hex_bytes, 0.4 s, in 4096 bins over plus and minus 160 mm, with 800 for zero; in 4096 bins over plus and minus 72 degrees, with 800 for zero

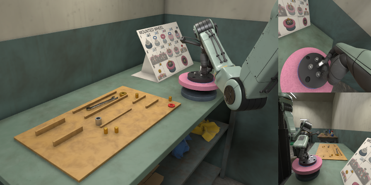R 320 389 1080, 1 100 2, 63 -3 77, 0, tips 22 42 129, 25 68 132, 8 54 76, -14 52 68. Base. Camera 493, 0 41 91, 100 0 0

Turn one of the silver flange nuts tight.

80080080080280676CFFF7BE68E90D7AE964927800800800800800800800800800
